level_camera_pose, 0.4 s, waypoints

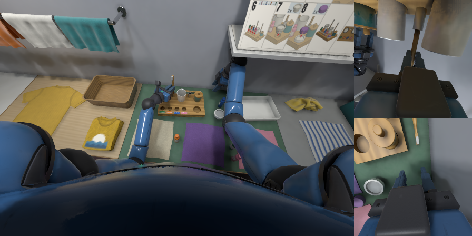R 257 607 563, -25 96 14, 10 -12 99, 41. L -32 587 540, 54 26 80, -83 0 56, 12. Base. Camera 725, 0 88 47, 100 0 0
R564652391475596514510488599041 L492647385554526580417500556012 B500500500

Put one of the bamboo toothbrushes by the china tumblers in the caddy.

L492649385554526580417500556000
